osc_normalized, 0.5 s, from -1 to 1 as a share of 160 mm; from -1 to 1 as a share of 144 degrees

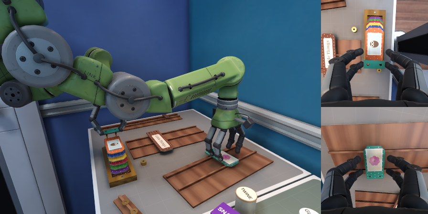R 582 -219 42, 0 0 -100, -100 -5 0, 60, tips 18 -39 147, 18 37 146, -18 37 146, -18 -38 146. L 277 22 105, -4 -34 -94, -99 11 0, 51, tips 18 33 146, 18 -33 146, -18 -34 147, -18 34 147. Base. Camera 154 -626 386, 43 85 -31, 88 -46 -5

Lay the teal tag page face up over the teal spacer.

[-0.002, 0.001, -0.110, 0.002, -0.002, 0.000, 0.03, 0.000, -0.009, 0.001, 0.000, 0.016, 0.000, 0.000, 0.016, 0.000, 0.000, -0.014, 0.000, 0.002, 0.003, -0.101, 0.000, 0.000, 0.000, 0.19, 0.000, 0.000, 0.000, 0.000, 0.000, 0.000, 0.000, 0.006, 0.000, 0.000, 0.000, 0.000, 0.000, 0.000, 0.000]
